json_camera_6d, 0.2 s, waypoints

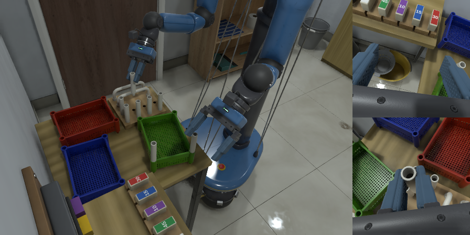R -160 -146 1010, -33 94 -5, -93 -31 21, 18. L 70 70 727, -63 77 9, -63 -58 51, 94. Base. Camera 1582, 6 -69 -72
{"right": {"position": [-0.160, -0.146, 1.010], "rotation": [-0.186, -0.115, -0.976, -0.927, -0.310, 0.213], "gripper": 0.018}, "left": {"position": [0.070, 0.070, 0.727], "rotation": [-0.446, -0.261, -0.856, -0.635, -0.582, 0.508], "gripper": 0.094}, "base": [0.000, 0.000, 0.000]}

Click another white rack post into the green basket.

{"right": {"position": [-0.150, -0.130, 0.983], "rotation": [-0.164, -0.103, -0.981, -0.944, -0.274, 0.186], "gripper": 0.000}, "left": {"position": [0.070, 0.070, 0.727], "rotation": [-0.446, -0.261, -0.856, -0.635, -0.582, 0.508], "gripper": 0.094}, "base": [0.000, 0.000, 0.000]}
